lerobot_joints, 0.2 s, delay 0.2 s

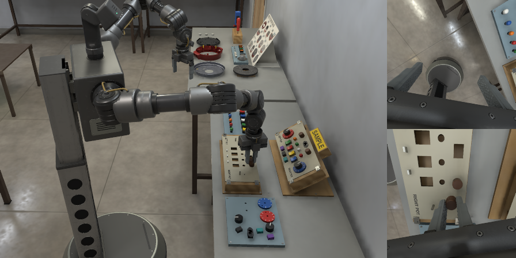R joints 101 26 -126 76 -61 17 -124, 612 -295 102, 0 0 -100, 100 -7 0, 20. L joints 130 36 -127 115 -66 23 12, 482 283 269, 0 0 -100, 47 -88 0, 110. Torso joints 745. Camera 1 -1415 1069, 25 80 -54, 95 -30 0
{"right_j1.pos": 101.3, "right_j2.pos": 25.8, "right_j3.pos": -126.4, "right_j4.pos": 76.3, "right_j5.pos": -61.3, "right_j6.pos": 17.0, "right_j7.pos": -124.1, "right_grip.pos": 18, "left_j1.pos": 129.8, "left_j2.pos": 35.5, "left_j3.pos": -127.2, "left_j4.pos": 115.2, "left_j5.pos": -66.0, "left_j6.pos": 23.4, "left_j7.pos": 12.2, "left_grip.pos": 100, "t1.pos": 745.3}

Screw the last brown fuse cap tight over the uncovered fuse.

{"right_j1.pos": 100.2, "right_j2.pos": 6.5, "right_j3.pos": -134.3, "right_j4.pos": 59.6, "right_j5.pos": -55.6, "right_j6.pos": 29.3, "right_j7.pos": -156.6, "right_grip.pos": 12, "left_j1.pos": 129.9, "left_j2.pos": 35.5, "left_j3.pos": -127.1, "left_j4.pos": 115.3, "left_j5.pos": -66.0, "left_j6.pos": 23.5, "left_j7.pos": 12.3, "left_grip.pos": 100, "t1.pos": 744.7}
